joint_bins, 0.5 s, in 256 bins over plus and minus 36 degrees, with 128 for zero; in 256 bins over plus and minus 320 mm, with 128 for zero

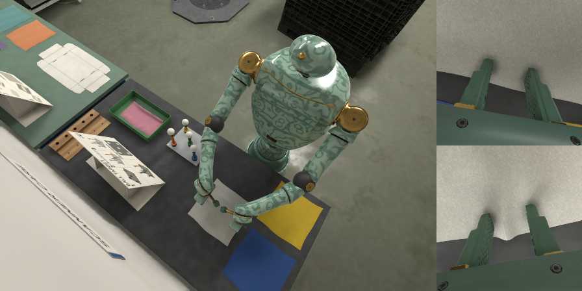R joints 60 5 -58 45 77 -100 -27, 567 -109 14, 0 0 -100, 100 1 0, 38. L joints 59 2 -53 44 72 -100 -27, 569 96 14, 1 0 -100, -100 -1 -1, 37. Torso joints 367. Base. Camera 832 114 1227, -40 -25 -88, -60 80 4

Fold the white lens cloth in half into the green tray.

128 128 128 129 127 128 129 74 129 127 128 124 128 129 126 75 128 128 128 128
